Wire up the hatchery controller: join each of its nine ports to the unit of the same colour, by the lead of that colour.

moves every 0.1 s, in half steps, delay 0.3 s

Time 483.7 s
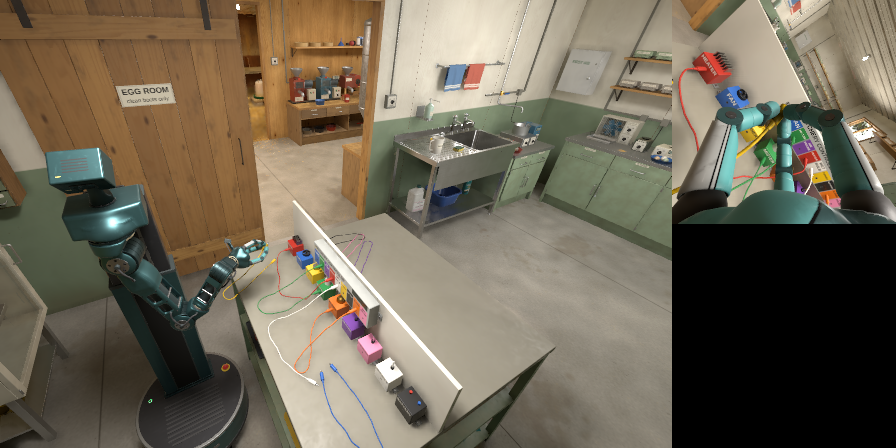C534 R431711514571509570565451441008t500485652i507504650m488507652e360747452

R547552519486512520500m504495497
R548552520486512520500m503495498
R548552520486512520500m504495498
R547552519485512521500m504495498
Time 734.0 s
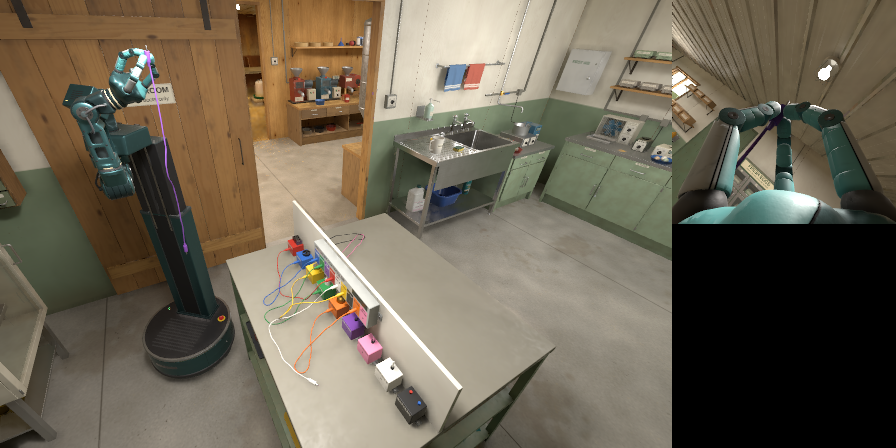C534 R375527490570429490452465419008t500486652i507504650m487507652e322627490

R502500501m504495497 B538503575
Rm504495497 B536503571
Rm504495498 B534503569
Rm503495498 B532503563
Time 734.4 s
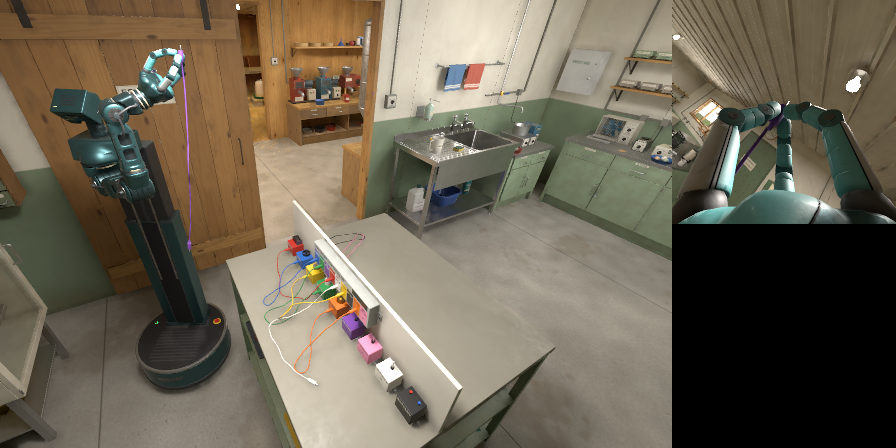C534 R392527500570429507473465410008t500486652i507504650m487507652e340627487

Rm504495498 B530502558
Rm504495498 B528502552
Rm504495498 B525502547
R498500499m504495497 B521502542
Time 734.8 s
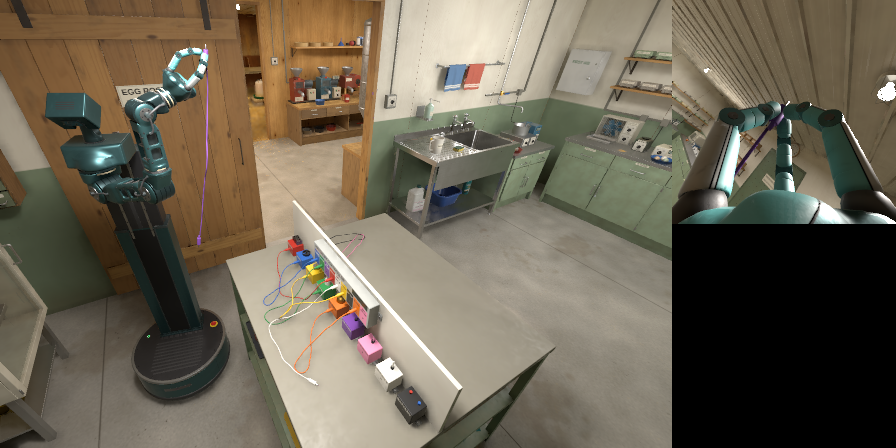C534 R405527512567429521492465407008t500486652i507504650m487507652e356627488

Rm504495497 B518502536
Rm504495497 B515501530
Rm504495498 B511501523
R497498500m504495498 B508501517
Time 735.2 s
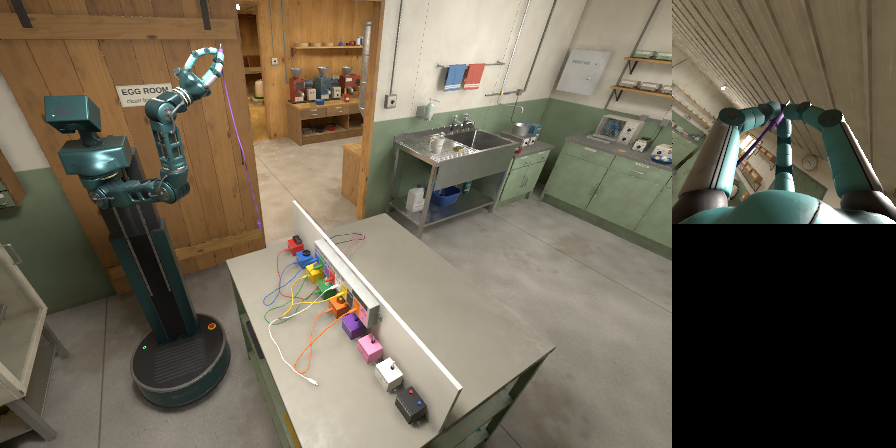C534 R412527520564429530505465406008t500486652i507504650m487507652e366627490

R496498499m504495498 B505501511
Rm504495497
Rm504495497
Rm504495497
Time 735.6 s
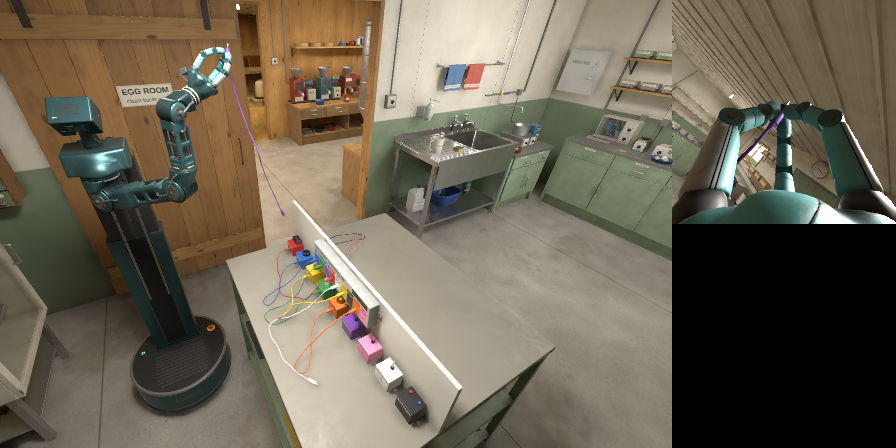C534 R414527524562429534511465407008t500486652i507504650m487507653e369627491

Rm504495498
Rm504495498
Rm504495498
Rm504495497
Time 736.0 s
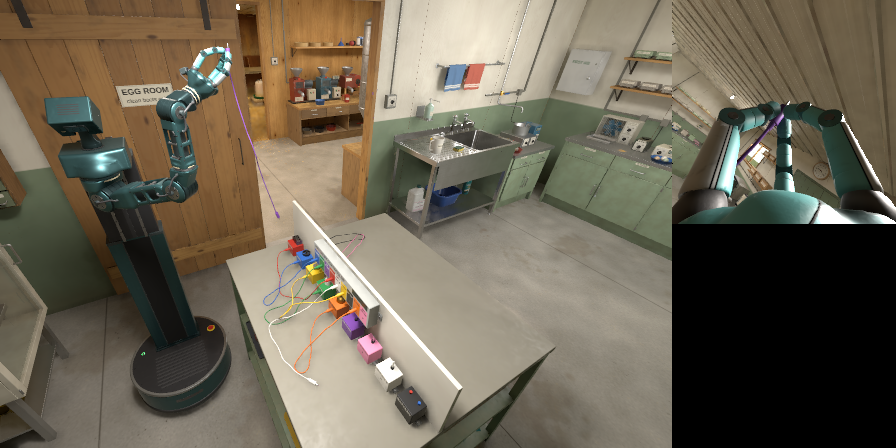C534 R414527524562429534511465407008t500486652i507504650m487507652e369627491

Rm504495497
Rm504495497
Rm504495498
Rm504495498 B500500500
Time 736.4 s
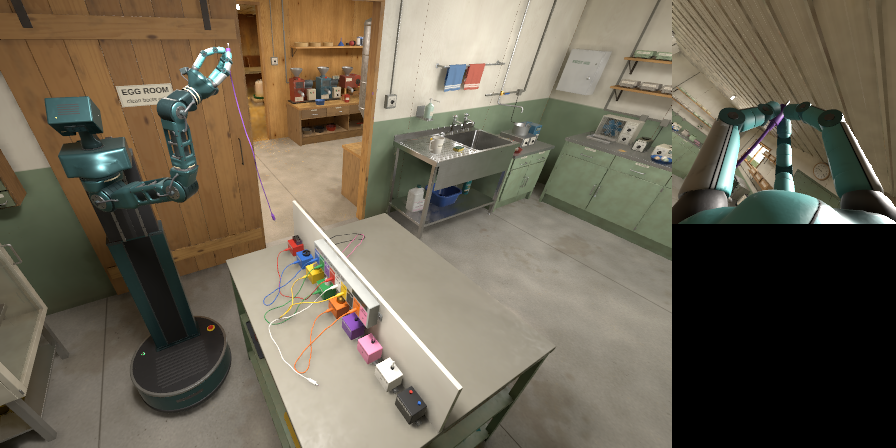C534 R414527524562429534511465407008t500486652i507504650m487507652e369627491

Rm504495498
Rm504495497
Rm504495497
Rm504495497
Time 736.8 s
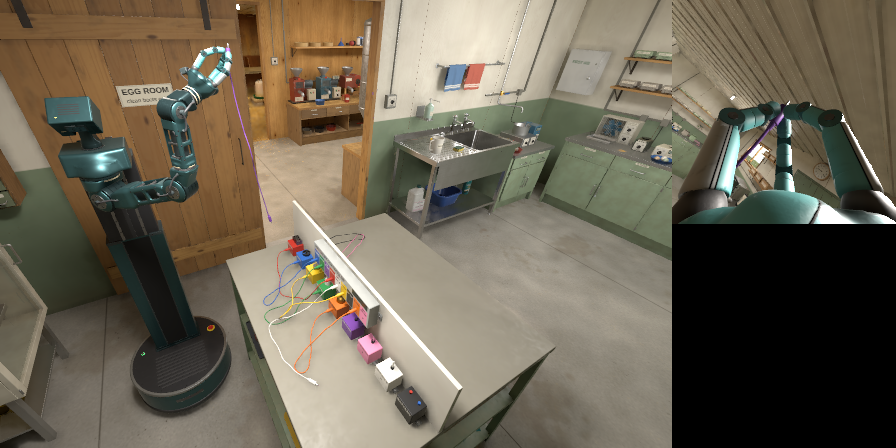C534 R414527525562429534511465407008t500486652i507504650m487507653e369627491

Rm504495498 B503500500
Rm504495498 B508500500
Rm504495498 B514500499
Rm504495497 B519500497
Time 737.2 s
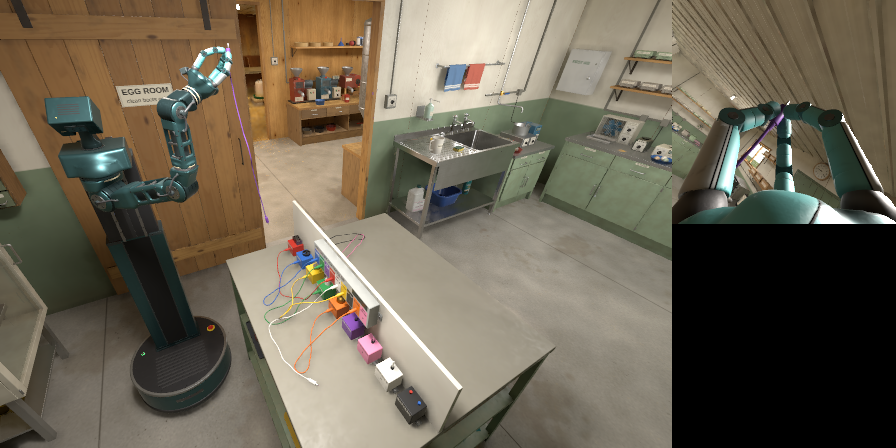C534 R414527525562429534511465407008t500486652i507504650m487507652e370627491

Rm504495497 B525500496
Rm504495497 B530500495
Rm504495498 B535499494
Rm504495498 B540499494
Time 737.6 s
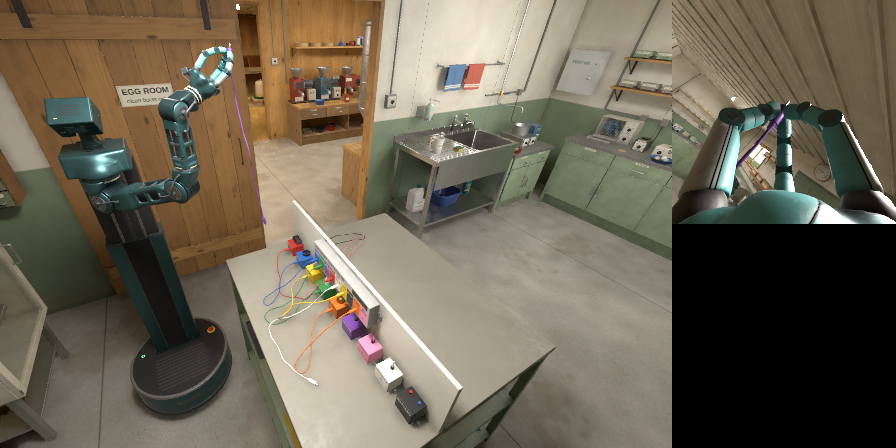C534 R417527521561429535512465407008t500486652i507504650m487507652e374627485

Rm504495498 B544499495
Rm504495497 B549499497
Rm504495497 B553499497
Rm504495497 B557499498
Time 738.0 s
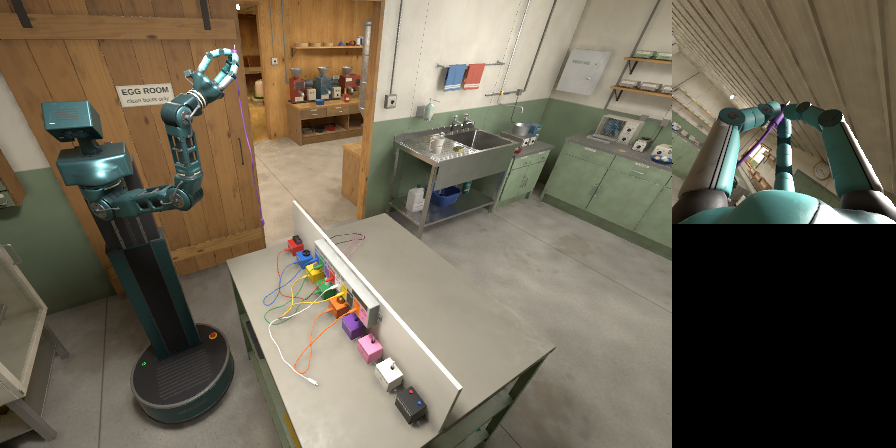C534 R425527508561429535512465407008t500486652i507504650m487507653e382627471

Rm504495498 B560499499
Rm504495498 B564499500
Rm504495498 B567499501
Rm504495497 B569499502
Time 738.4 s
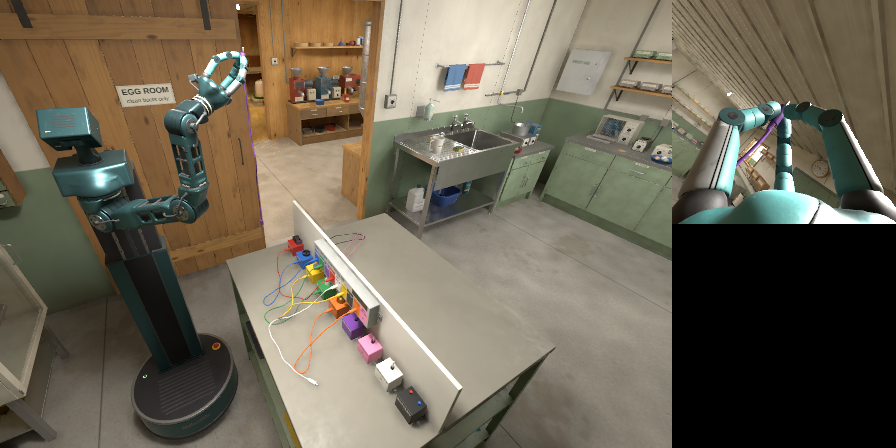C534 R436527487561429535512465407008t500486652i507504650m487507652e394627450

Rm504495497 B571499503
Rm504495497 B573499504
Rm504495498 B575499504
Rm504495498 B576499505
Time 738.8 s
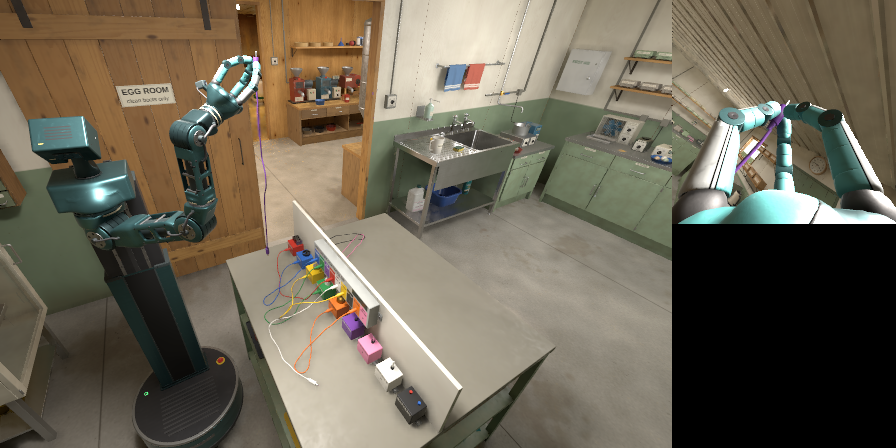C534 R451527462561429535512465407008t500486652i507504650m487507652e408627425

Rm504495498 B576500505
Rm504495497 B576500505
Rm504495497 B576500503
Rm504495497 B576500503
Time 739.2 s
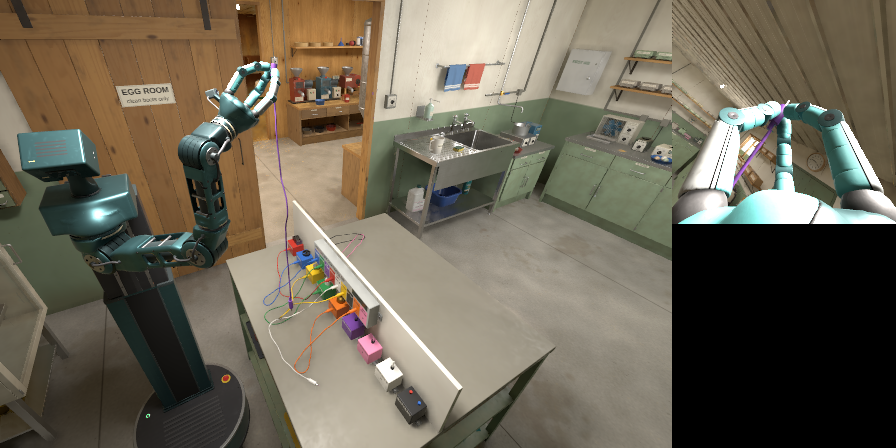C534 R465527439561429535512465407008t500486652i507504650m487507653e421627405

Rm504495498 B575500503
Rm504495498 B573500503
Rm504495498 B571500502
Rm504495497 B569500503
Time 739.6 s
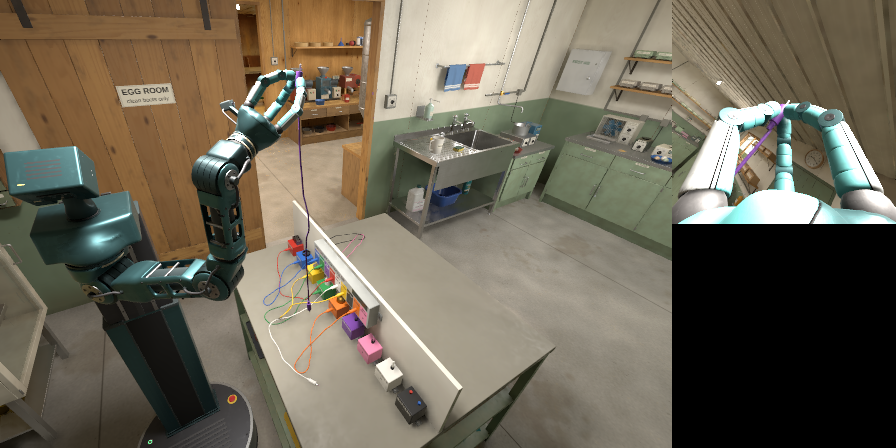C534 R483527409561429536514465407008t500486652i507504650m487507652e442627371

Rm504495497 B567500502
Rm504495497 B564500502
Rm504495498 B561500502
Rm503495498 B557500502
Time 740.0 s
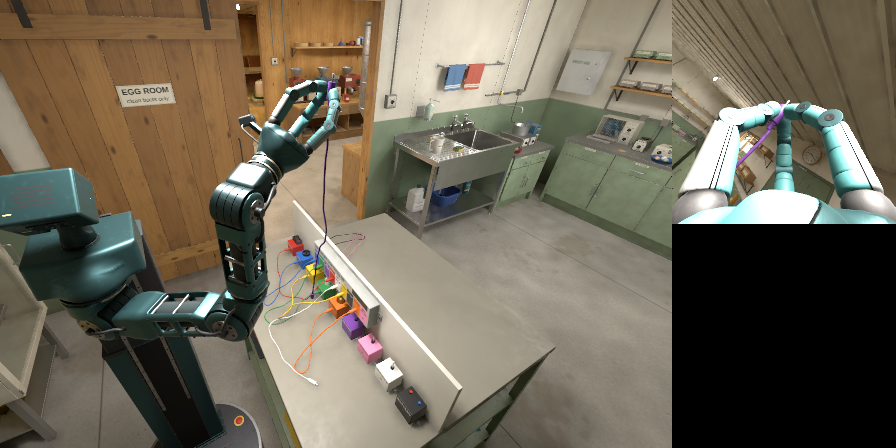C534 R499527384560429536514465407008t500486652i507504650m487507652e457627346

Rm504495498 B553500502
Rm504495498 B549500502
Rm504495498 B545500502
Rm504495497 B540500501
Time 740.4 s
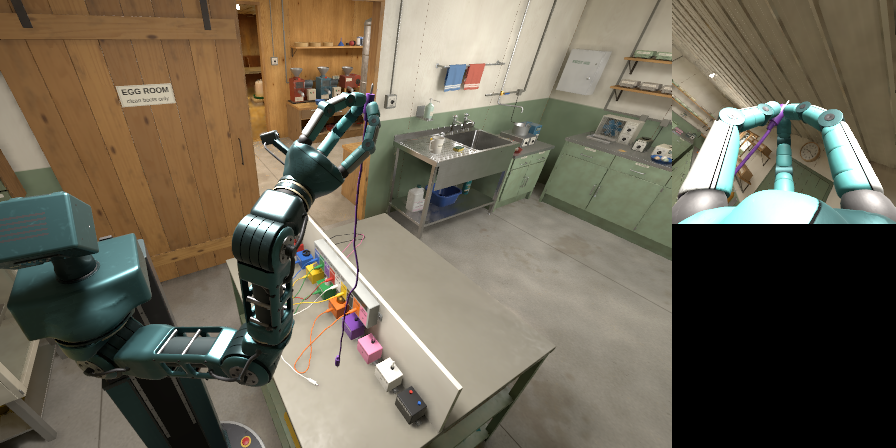C534 R512527362560429536515465407008t500486652i507504650m487507652e470627326

Rm504495497 B535500501
Rm504495497 B530500501
Rm504495498 B525500501
Rm504495498 B519500501
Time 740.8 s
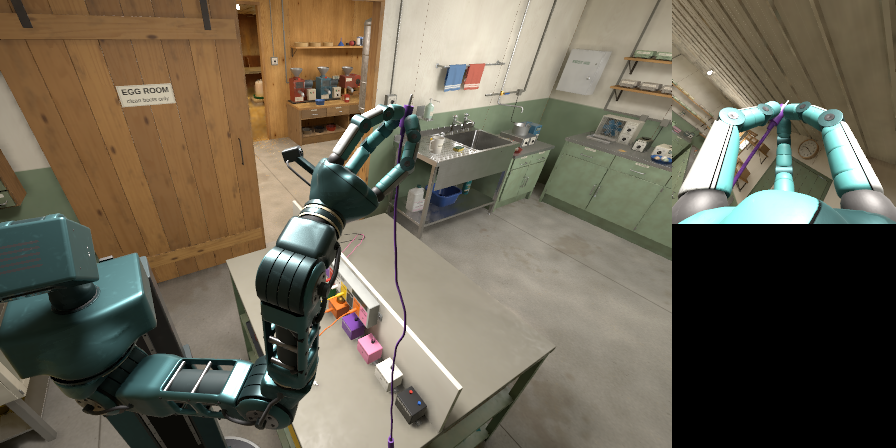C534 R521527349560429537515465408008t500486652i507504650m487507653e477627314

Rm504495498 B514500500
Rm504495497 B508500500
Rm504495497
Rm504495497
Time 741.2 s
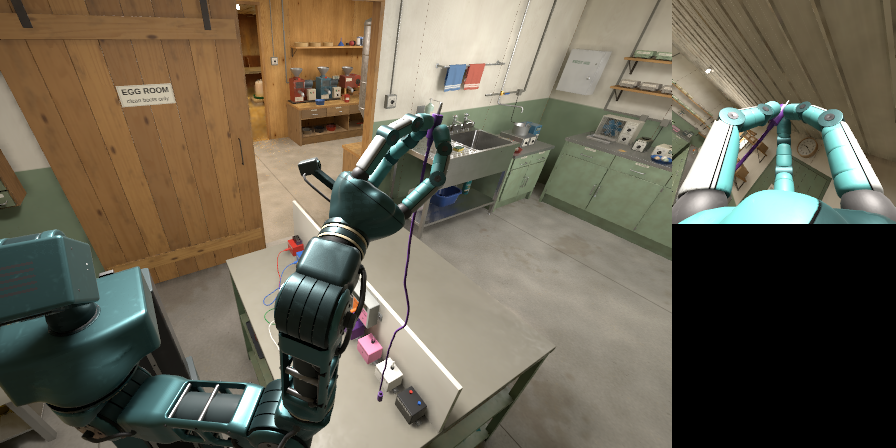C534 R527527340560429537515465408008t500486652i507504650m487507653e483627305

Rm504495498
Rm504495498
Rm504495498
Rm504495497
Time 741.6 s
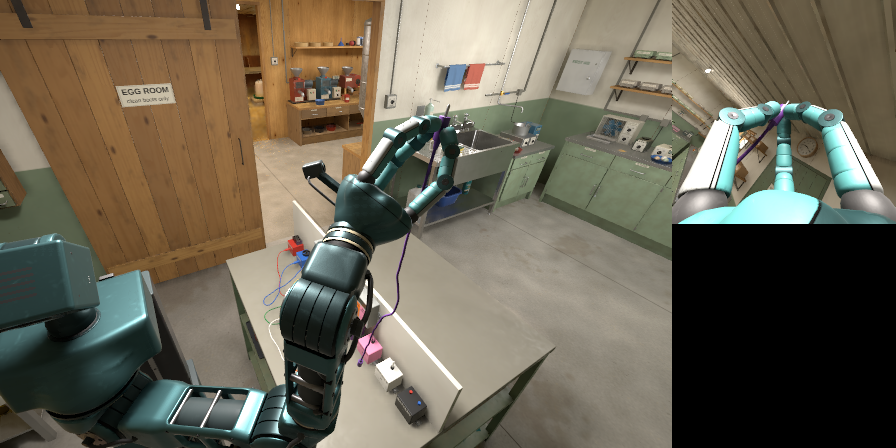C534 R527527339560429537515465408008t500486652i507504650m487507652e484627303

Rm504495497
Rm504495497
Rm504495498
Rm504495498
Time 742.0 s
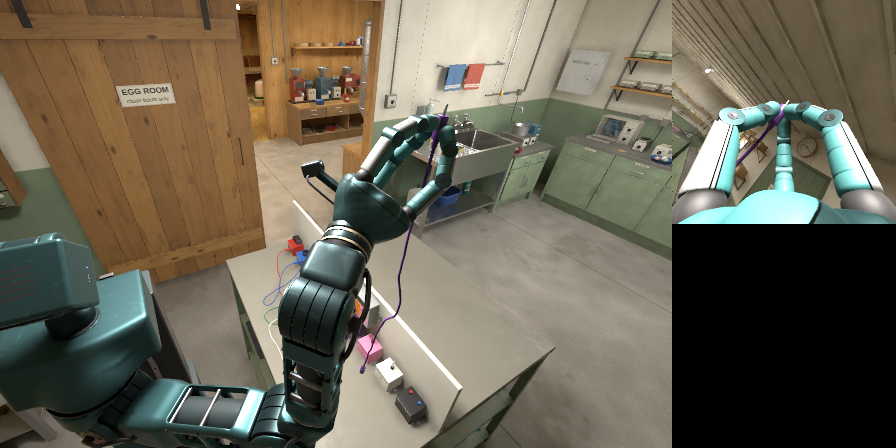C534 R527527339560429537515465408008t500486652i507504650m487507652e484627303

Rm504495498
Rm504495497
Rm504495497
Rm504495497
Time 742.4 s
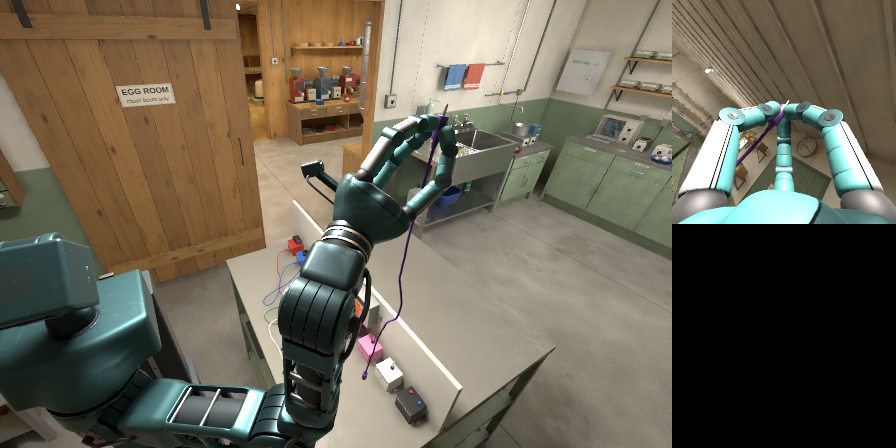C534 R527527339560429537515465408008t500486652i507504650m487507653e484627303

Rm504495498
R500506500m504495498e500506500
R500520500m504495498e500520500
R500536500m504495497e500536500
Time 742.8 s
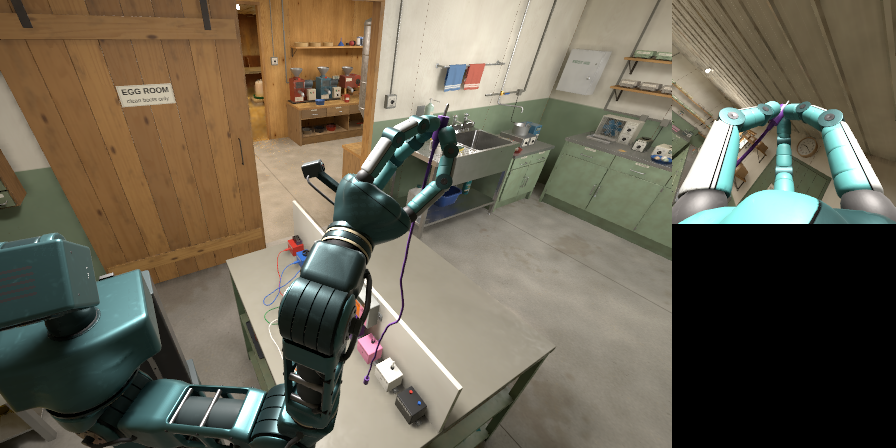C534 R527527339560429537515465408008t500486652i507504650m487507652e484627303

R500548500m504495497e501548498
R500552500m504495497e503552500
R498546499m504495498e501548498
R498540499m504495498e500542500
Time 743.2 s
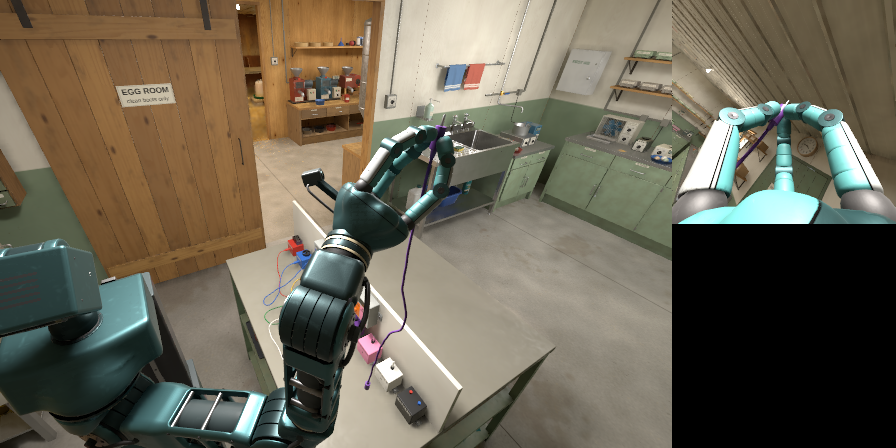C534 R527531339560429537515465408008t500486652i507504650m487507653e484631303

R498534499m504495498e497534500
R500522500m504495497e496520502
Rm504495497
Rm504495497
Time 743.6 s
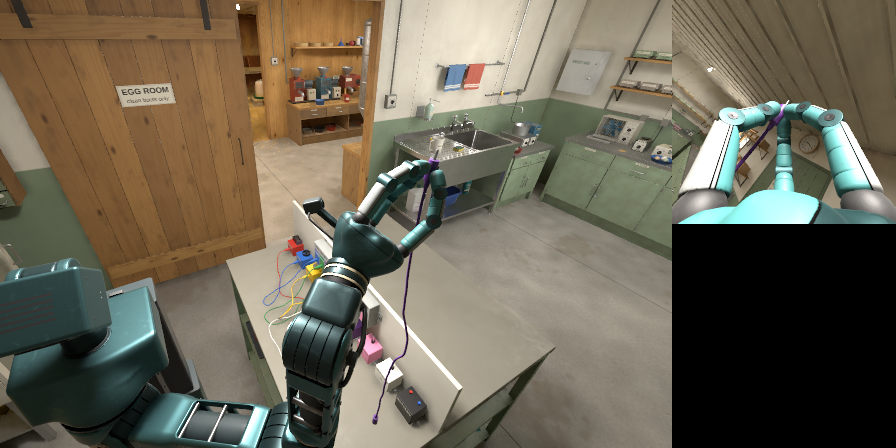C534 R527542339560429537515465408008t500486652i507504650m487507653e485641303

Rm504495498
Rm504495498
Rm504495498
R500500500m504495497
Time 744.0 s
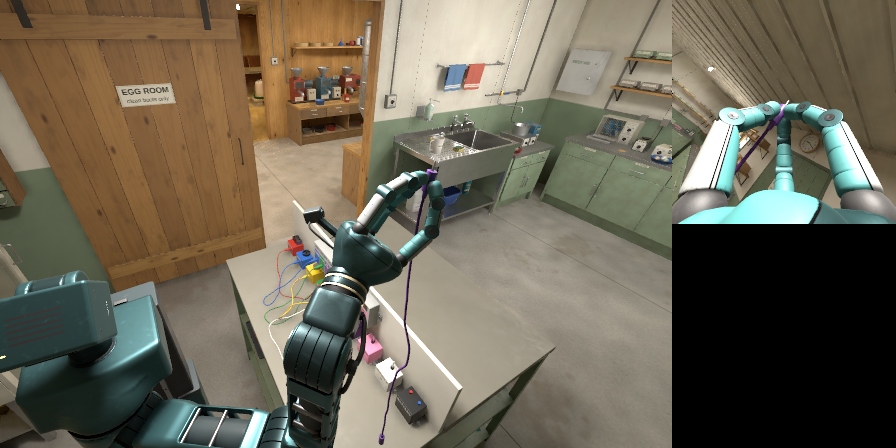C534 R527544339560429537515465408008t500486652i507504650m487507652e484644303

Rm504495497
Rm504495497
R500500503500498500500m504495498
R504506517499492502500m504495498
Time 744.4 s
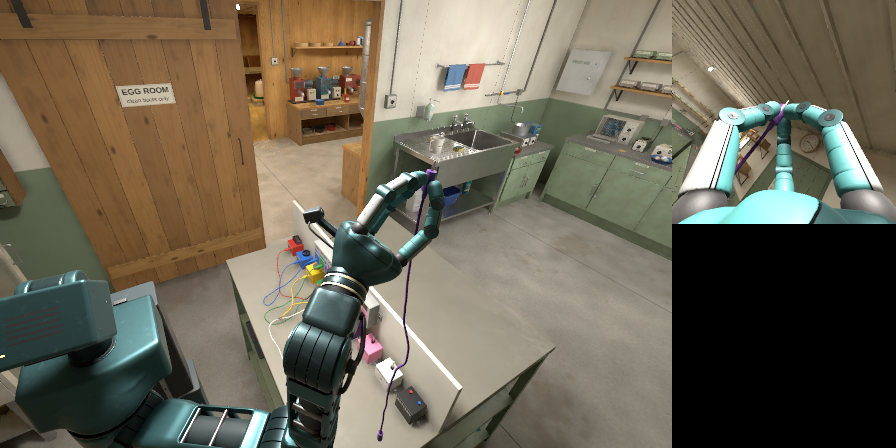C534 R527544339560429537515465408008t500486652i507504650m487507653e484644303

R511512536497486503500m504495498
R518518560495476506500m504495497
R524522576492470506500m504495497
R527524586491466508500m504495497
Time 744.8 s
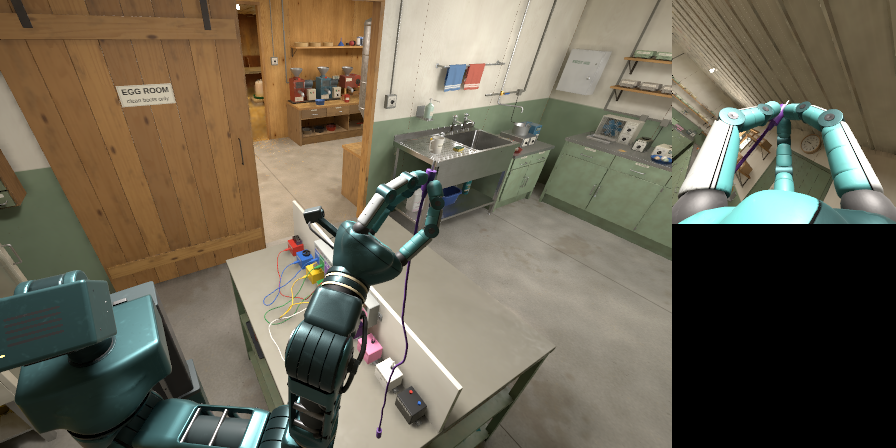C534 R528545340559429539518465408008t500486652i507504650m487507653e484644304

R527526586492466509500m504495498
R522526579494468508500m504495498
R521534571492472506500m504495498
R516548555493480505500m504495497
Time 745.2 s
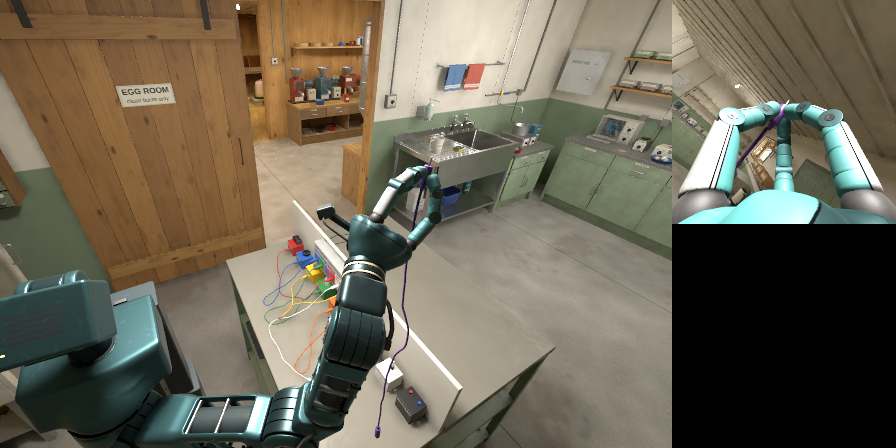C534 R533550358552435556540461417008t500486652i507504650m487507652e485641314

R513566540497486503500m504495497
R511588530m504495497
R510600525499498502500m504495498
R507606522m504495498
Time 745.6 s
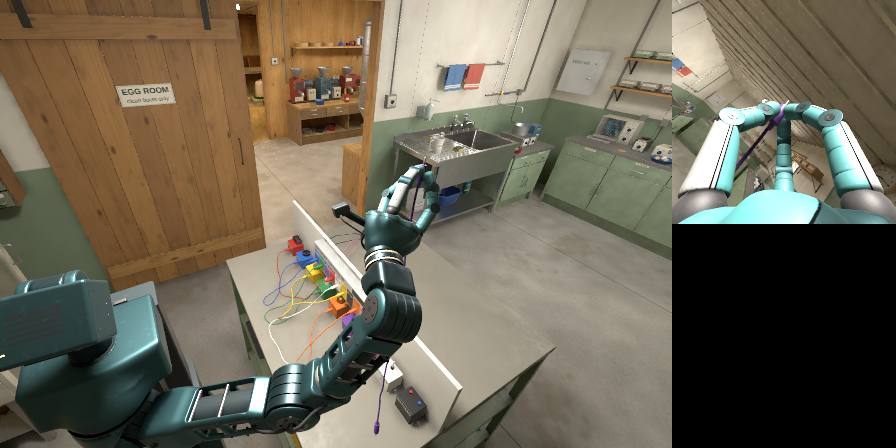C534 R536559372543440567556460428008t500486652i507504650m487507652e486644321

R505604522m504495498
R502598520m504495497
R498586514m504495497
R498566506m504495497
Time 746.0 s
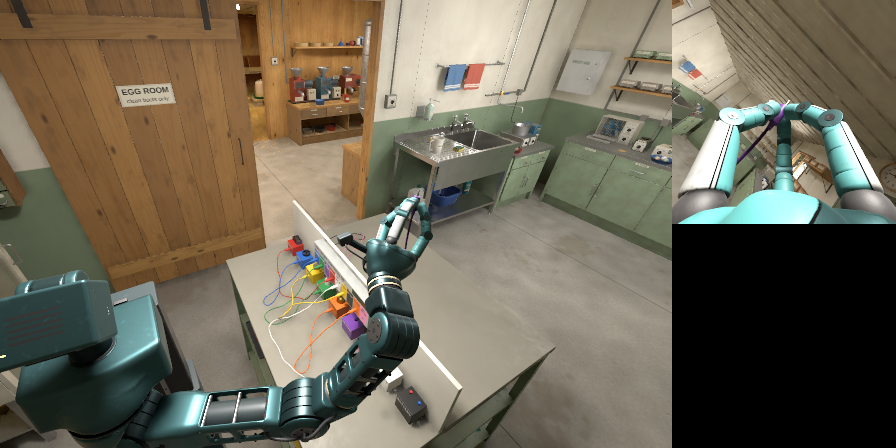C534 R538580378543440568558460429008t500486652i507504650m487507653e489666324

R496546499m504495498
R494528498m504495498
R494516498m504495498
R498508499m504495497
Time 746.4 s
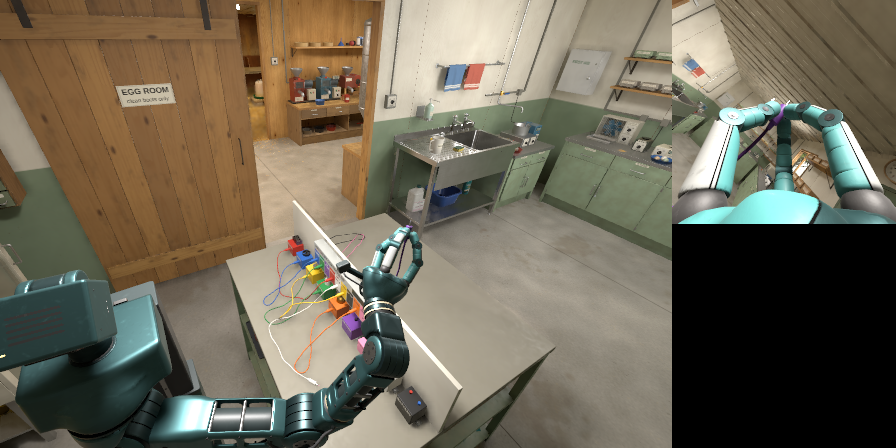C534 R538597380543440568558460429008t500486652i507504650m487507652e488680326

R498506499m504495497
R498506499m504495497
R498504499m504495498
R500504500m504495498
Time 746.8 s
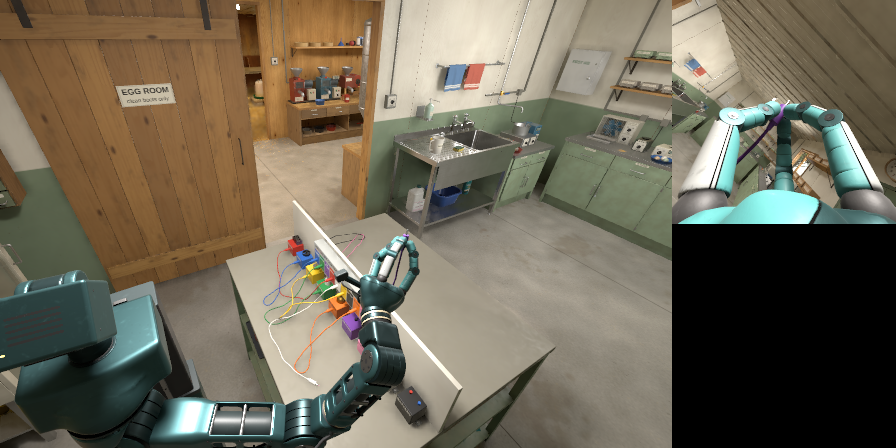C534 R538600380543440568558460429008t500486652i507504650m487507652e487683325

R500504500m504495498
R497506500m504495497
Rm504495497
R498504499m504495497
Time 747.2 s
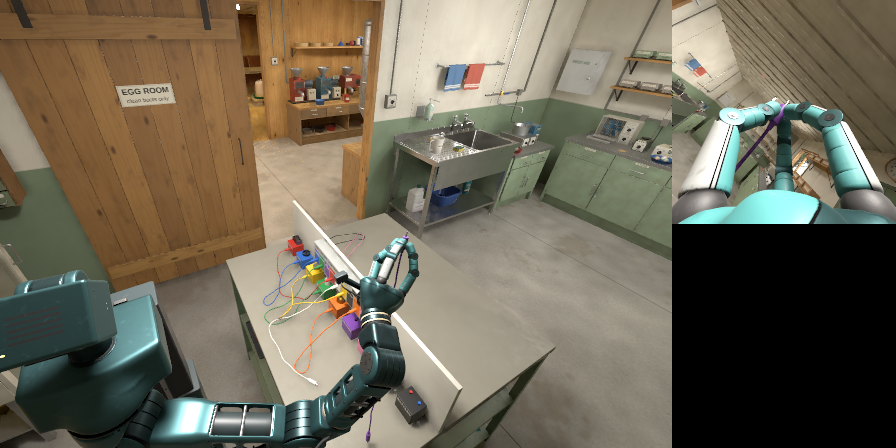C534 R537601380543440568558460429008t500486652i507504650m487507653e487684325

R498504499m504495498
R498506499m504495498
R498504499m504495498
R498504499m504495497
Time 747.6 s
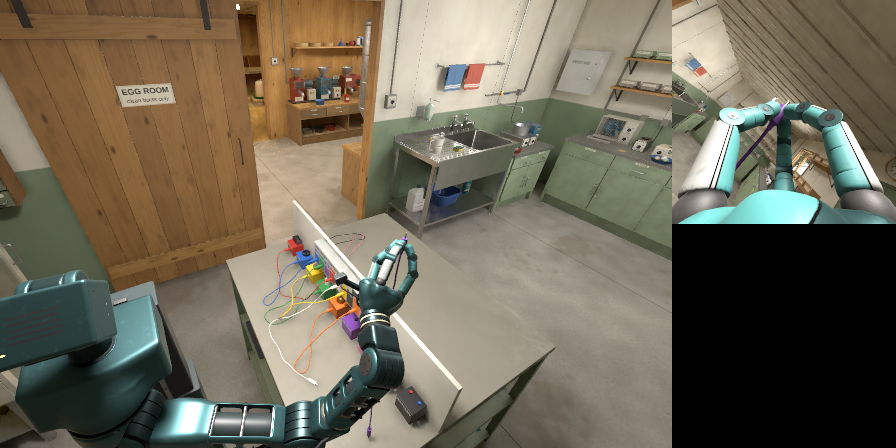C534 R537602380543440568558460429008t500486652i507504650m487507652e487685325

R499504502m504495497
R499506502m504495497
R498506499m504495498
R498504499m504495498
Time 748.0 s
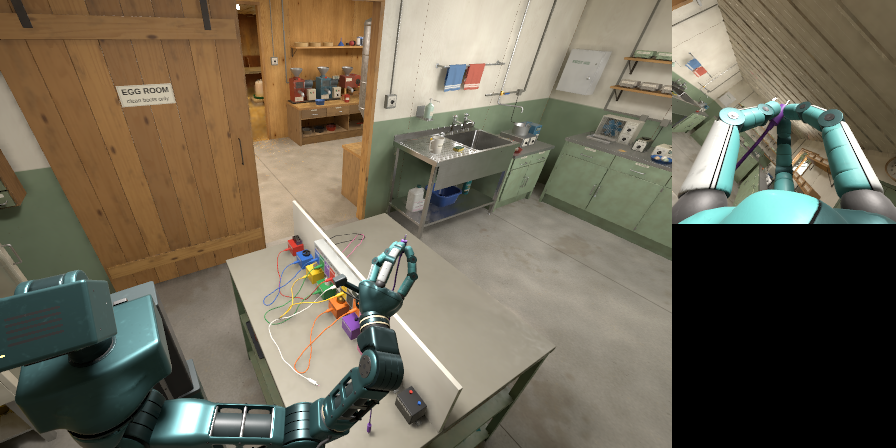C534 R537603379543440568558460429008t500486652i507504650m487507653e487686325

R498504499m504495498
R498506499m504495497
R498506499m504495497
R494508498500498500500m504495497
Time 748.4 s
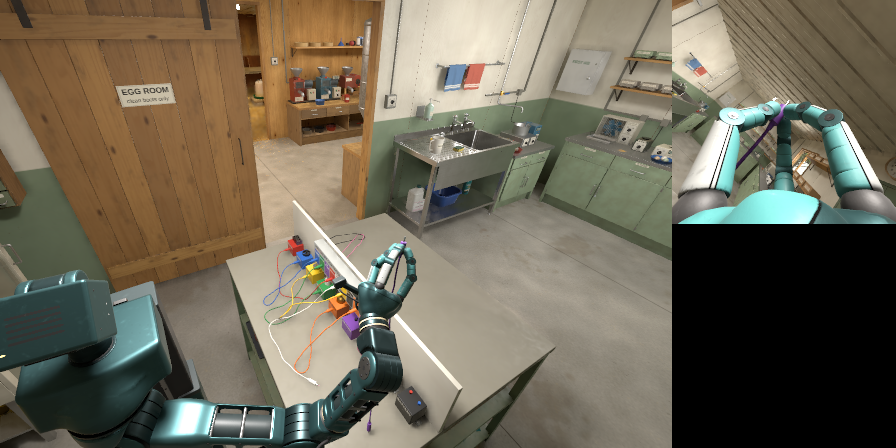C534 R537604379543440568558460429008t500486652i507504650m487507653e486687325

R487512494500496500500m504495498
R474524488500494500500m504495498
R459536481500490500500m504495498
R444546473500488500500m504495497
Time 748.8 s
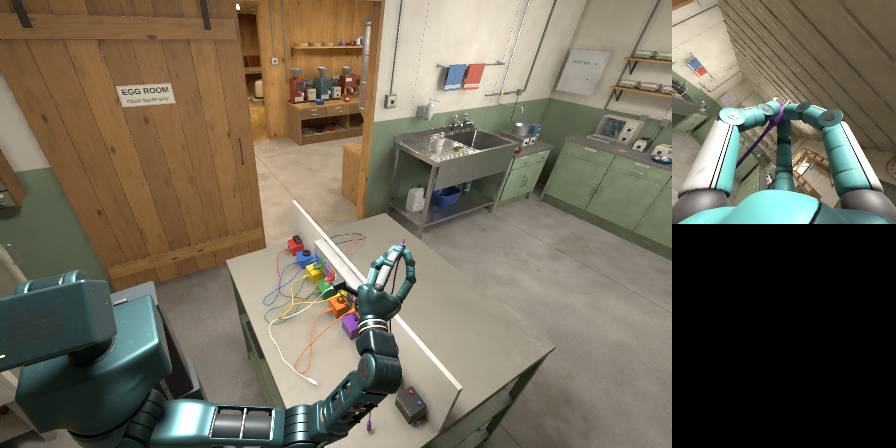C534 R536606379542441568558460429008t500486652i507504650m487507652e486688325

R442548472500486500500m504495497
R463530482m504495497
R487510494m504495498
Rm504495498
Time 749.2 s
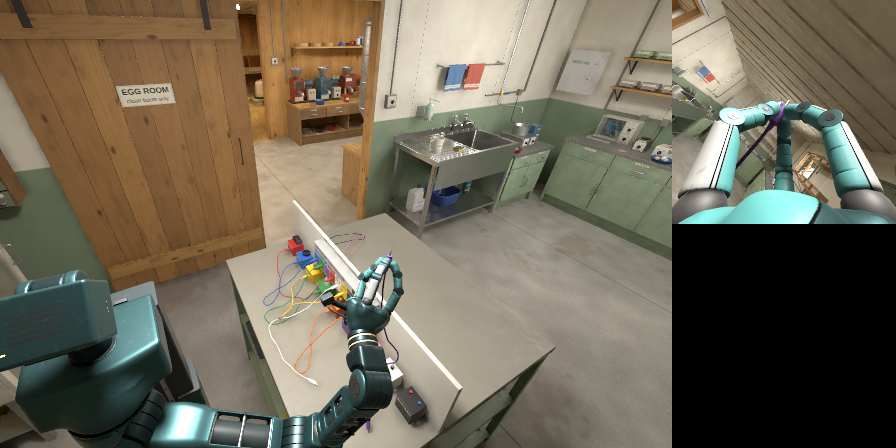C534 R526614375538441571563460434008t500486652i507504650m487507652e482700321

Rm504495498
Rm504495497
Rm504495497
Rm504495497
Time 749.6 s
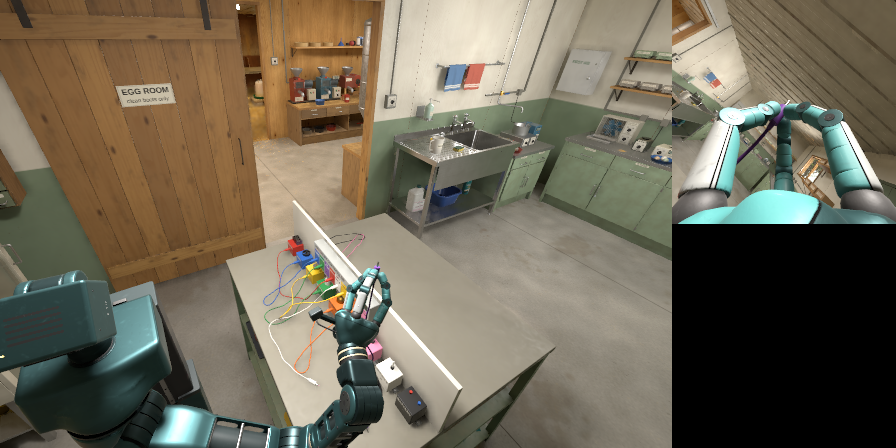C534 R523617373536441572565460435008t500486652i507504650m487507653e481701320

Rm504495498
R494504498500498500500m504495498
R470526485500492500500m504495498
R445546475501488498500m504495497
